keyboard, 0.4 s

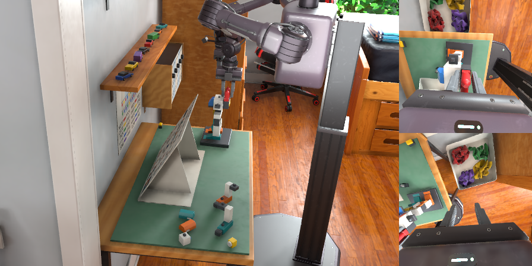R 131 704 2095, 0 100 0, 28 0 96, 44. L 156 729 1862, 0 100 0, 99 0 -16, 28. Base. Camera 954, 2 45 89, 100 -4 0

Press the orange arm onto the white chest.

L> r29 s1
